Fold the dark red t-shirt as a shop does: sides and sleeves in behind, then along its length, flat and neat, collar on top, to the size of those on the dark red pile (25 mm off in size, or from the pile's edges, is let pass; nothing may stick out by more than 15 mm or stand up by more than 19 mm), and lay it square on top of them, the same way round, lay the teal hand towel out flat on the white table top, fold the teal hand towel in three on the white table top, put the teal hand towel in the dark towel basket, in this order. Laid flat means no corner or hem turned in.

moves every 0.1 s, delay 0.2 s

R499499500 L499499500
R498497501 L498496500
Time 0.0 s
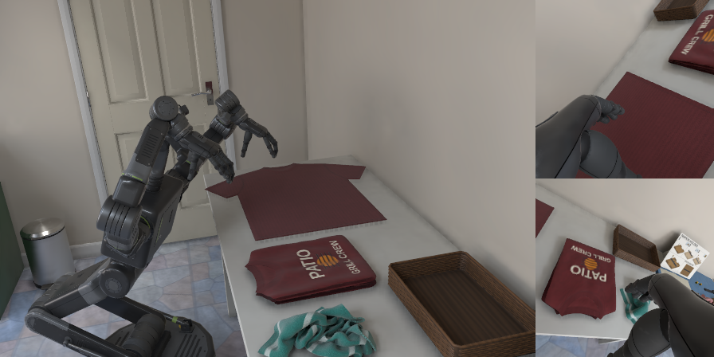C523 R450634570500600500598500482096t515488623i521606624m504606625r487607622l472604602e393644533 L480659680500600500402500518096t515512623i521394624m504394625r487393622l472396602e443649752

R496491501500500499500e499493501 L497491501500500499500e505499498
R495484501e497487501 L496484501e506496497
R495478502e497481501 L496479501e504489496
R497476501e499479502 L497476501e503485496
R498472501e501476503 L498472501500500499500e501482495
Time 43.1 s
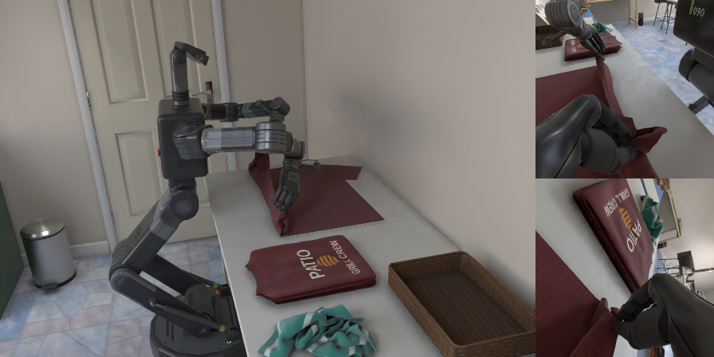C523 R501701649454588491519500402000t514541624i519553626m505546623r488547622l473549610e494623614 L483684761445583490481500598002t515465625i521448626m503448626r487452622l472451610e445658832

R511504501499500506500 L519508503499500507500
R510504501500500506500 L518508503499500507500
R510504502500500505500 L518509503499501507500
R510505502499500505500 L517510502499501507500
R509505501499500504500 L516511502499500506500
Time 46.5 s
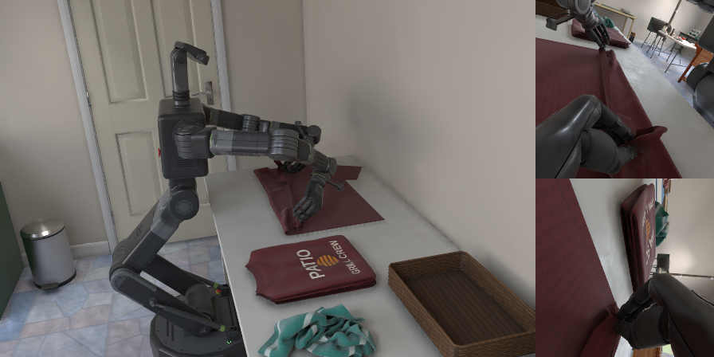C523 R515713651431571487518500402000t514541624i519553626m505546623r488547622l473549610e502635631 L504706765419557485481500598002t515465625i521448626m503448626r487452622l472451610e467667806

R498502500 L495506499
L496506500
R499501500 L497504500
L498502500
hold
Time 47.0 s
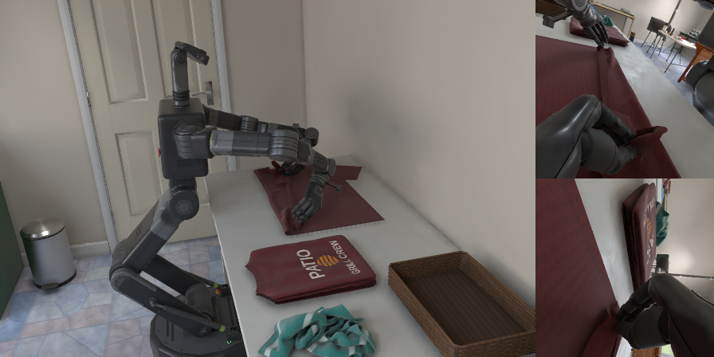C523 R515714651430571487519500402000t514541624i519553626m505546623r488547622l473549610e502636632 L502709765419557485481500598002t515465625i521448626m503448626r487452622l472451610e465668808

hold
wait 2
R498497499 L497495499
R497495499 L494491499500500499500
R495492499500500499500 L491486499500500498500
R494490499 L489483499500500498500
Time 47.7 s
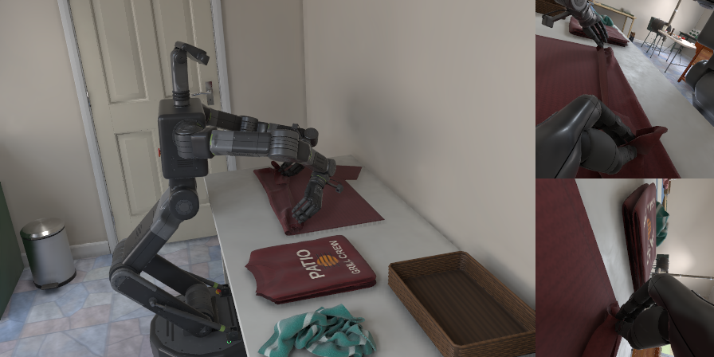C523 R515713651430571487519500402000t514541624i519553626m505546623r488547622l473549610e502636632 L501709765420557485481500598002t515465625i521448626m503448626r487452622l472451610e464669809

R492488498500500498500 L487479498500500498500
R491488498501500498500 L484478497500500498500
R490488498 L482479497500500497500
R490490498501500499500 L481482497500500497500e487493518
R490491498500500498500e497491494 L482484497500500497500
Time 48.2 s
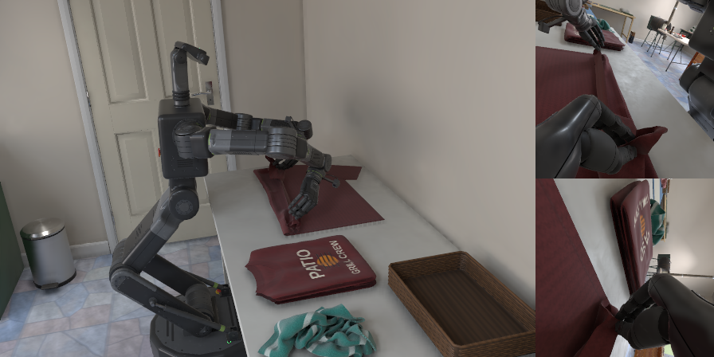C523 R511708650432573487519500402000t514541624i519553626m505546623r488547622l473549610e501632627 L495699764422561485482500598002t515465625i521448626m503448626r487452622l472451610e458667817

R489493498500500498500 L481488497500500498500
R488495498500500498500 L480492497501500498500
R487497498501500498500 L479495497501500497500
R487497498501500498500 L478495496500500496500
R487497498500500497500 L477496496500500496500
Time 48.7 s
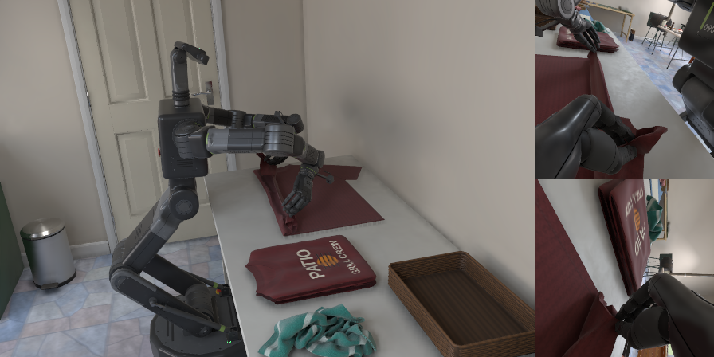C523 R505705649435575488519500402000t514541624i519553626m505546623r488547622l473549610e498628622 L485693762426566486482500598002t515465625i521448626m503448626r487452622l472451610e449664826

R486498498500500497500 L476496496501500496500
R485498497501500497500 L476497497501500496500
R484498497501500497500 L475497496500500497500
R484498497500500497500 L474497496500500497500
R485499497500501498500 L476498496501500497500
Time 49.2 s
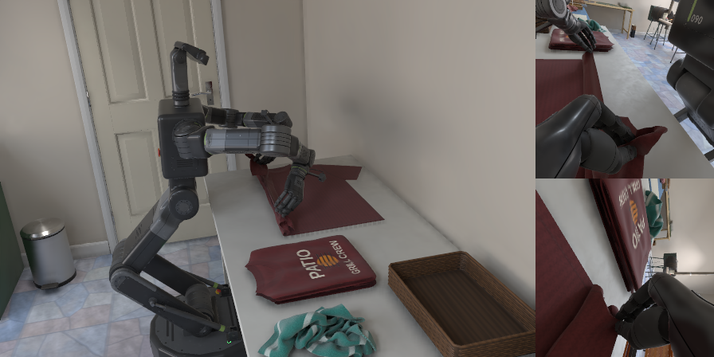C523 R499705648439578489519500402000t514541624i519553626m505546623r488547622l473549610e496627618 L474692760430570487482500598002t515465625i521448626m503448626r487452622l472451610e442664831

R487499498500501498500 L479499497501499497500
R489499498 L483498497500500498500
R492498499 L488498498500500498500
R496499499 L494499499500500499500
hold
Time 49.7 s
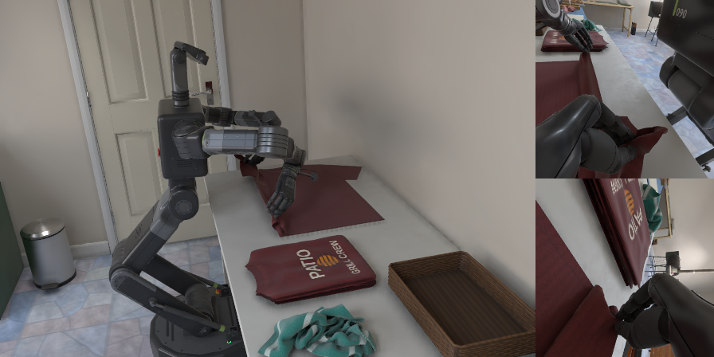C523 R492704647442581489518500402000t514541624i519553626m505546623r488547622l473549610e494627613 L463692758434574487482500598002t515465625i521448626m503448626r487452622l472451610e433662836

hold
hold
R499499500500499499500
hold
hold
hold
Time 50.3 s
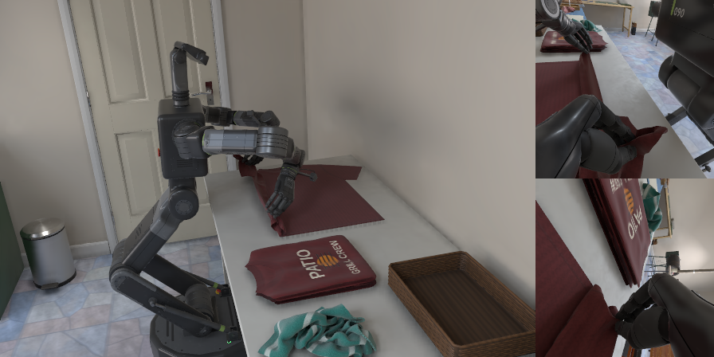C523 R492704647442581489519500402000t514541624i519553626m505546623r488547622l473549610e494627613 L463692758434574487482501598002t515465625i521448626m503448626r487452622l472451610e433662836

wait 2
R502499500 L502499500500500501500
R504499500500500501500 L506499501e506498498
R507499501500500502500 L511500502500500502500e509499497
R509500502500500502500 L515500502500500503500
R511500502500500502500 L518501503500500503500
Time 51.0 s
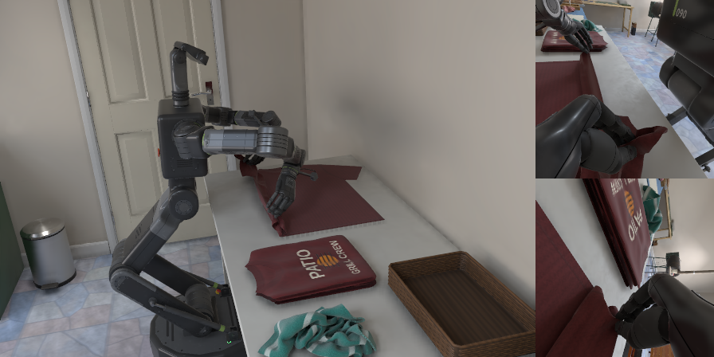C523 R493704647442580489519500402000t514541624i519553626m505546623r488547622l473549610e494627614 L464692758433574487482500598002t515465625i521448626m503448626r487452622l472451610e434662836

R512500502500500502500 L520502503499500503500
R512501502500500503500 L520503503499500504500
R512502502499500503500e506500511 L520502503500500504500
R512502502499500502500 L519502503500500504500
R511501502500500502500 L518503503500500504500
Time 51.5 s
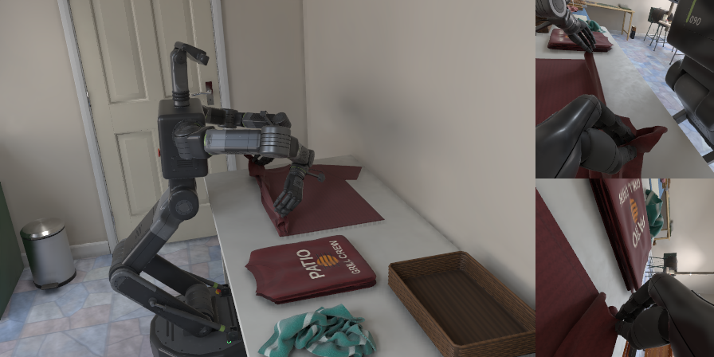C523 R500705648438577489519501402000t514541624i519553626m505546623r488547622l473549610e496628617 L475693760429569486481501598002t515465625i521448626m503448626r487452622l472451610e441664832

R510502502500500502500 L517505503500500504500
R510502502500499502500 L517505502500500504500
R509503501 L517507502500500504500
R509504501499500501500 L517508503499500503500
R509506501499500501500 L516510503499500503500
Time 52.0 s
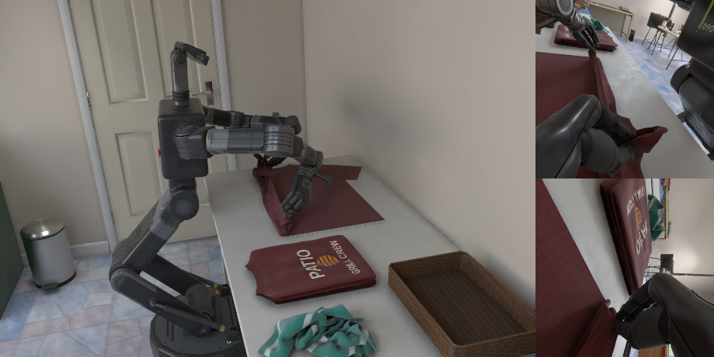C523 R506706650435575488519501402000t514541624i519553626m505546623r488547622l473549610e499629622 L484695762423563486481500598002t515465625i521448626m503448626r487452622l472451610e449666826

R508507501500500502500 L515512503500501504500
R508507501 L515515502500501504500
R508508501500500501500 L514516502500500503500
R507507501 L512515502500500503500
R505507501500500501500 L510514502499500503500
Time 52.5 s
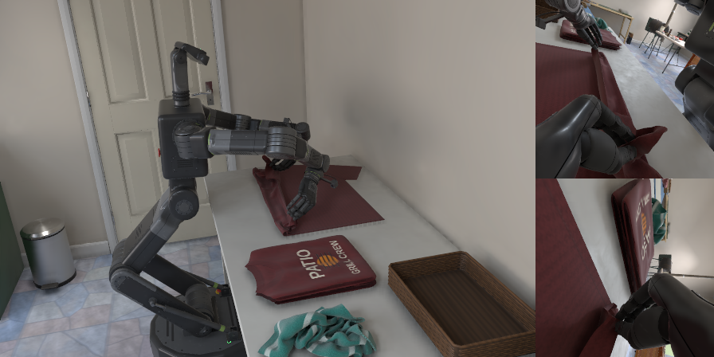C523 R511710650432573487519501402000t514541624i519553626m505546623r488547622l473549610e500632627 L493702763419557485482500598002t515465625i521448626m503448626r487452622l472451610e456669818

R503505501 L507510501
R502504501 L504507500500500501500
R500501500500500500500 L502503500
hold
hold
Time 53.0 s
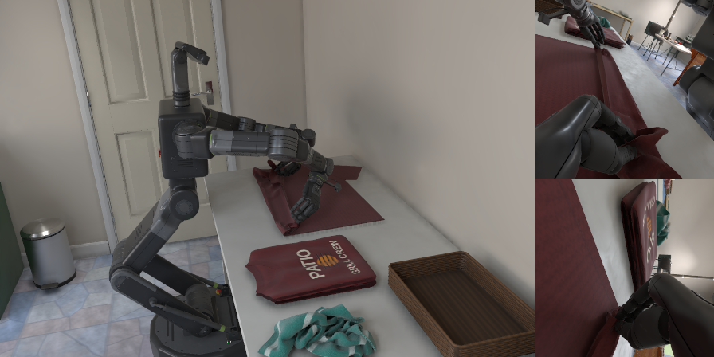C523 R513713651431572487519501402000t514541624i519553626m505546623r488547622l473549610e502635630 L497708764417553484481500598002t515465625i521448626m503448626r487452622l472451610e461671811

R499499500
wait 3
R500499500 L500499500500500501500
R500499500499500500500 L502499500
R501499499 L504499499
R501499499 L506499499500500501500
R501499499500500501500 L507499500
